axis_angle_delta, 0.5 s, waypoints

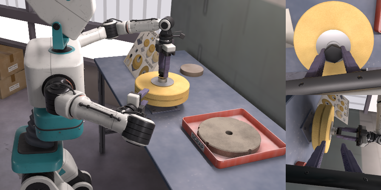R 423 31 179, 56 82 -9, 5 7 100, 46. L 568 243 192, 1 0 -100, 18 -98 0, 44. Base. Camera 69 -1300 913, 22 86 -47, 97 -23 4

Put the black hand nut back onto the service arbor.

right position: 0.0 0.0 0.0; rotation: 0.32 -0.60 -0.73 0.1
left position: -0.2 0.0 -0.2; rotation: 0.00 0.00 -1.00 34.2; gripper: 6.0
